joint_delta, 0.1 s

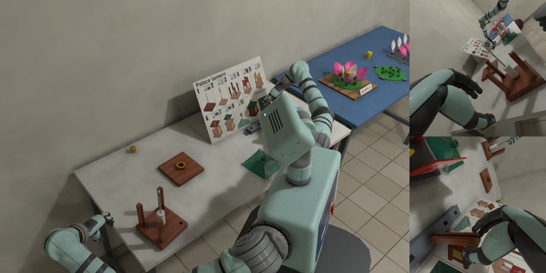R joints 3 70 42 56 137 -120 -71, 345 -688 138, 38 -17 -91, 40 91 0, 30, tips 12 18 104, 18 60 105, 4 60 105. L joints 51 46 0 71 144 -125 -22, 544 281 179, 2 -34 -94, -6 94 -34, 40, tips 13 -13 104, 18 -65 105, 4 -66 105. Torso joints 219. Base. Camera -27 749 1167, 34 -68 -66, -89 -46 2

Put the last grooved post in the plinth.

R501496499502492504497501t500500500 L500500500500500500500499t500500500i500500499m500500500 B500500500
